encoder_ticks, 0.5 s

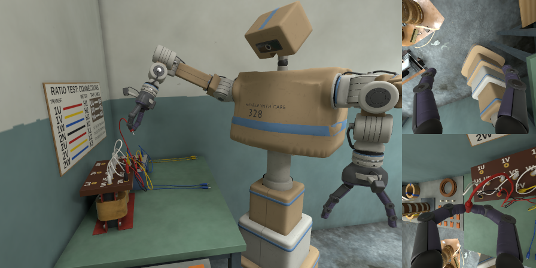R joints 127 44 -110 105 -72 -4 -76, 516 -317 368, 56 -1 -83, -59 -71 -39, 7, tips 0 -13 129, 0 11 130. L joints 102 60 -104 142 -83 0 -71, 251 331 182, 0 0 -100, 47 -88 0, 126, tips 0 75 146, 0 -74 147. Torso joints 533. Base. Camera 880 400 531, -69 -69 -23, -70 71 -3
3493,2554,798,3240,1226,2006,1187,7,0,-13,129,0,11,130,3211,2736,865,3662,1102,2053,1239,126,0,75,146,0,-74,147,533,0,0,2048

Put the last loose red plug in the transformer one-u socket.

3509,2447,692,3239,1198,1814,1077,0,0,2,119,0,-13,112,3212,2737,866,3663,1102,2053,1239,126,0,75,146,0,-74,147,533,0,0,2048
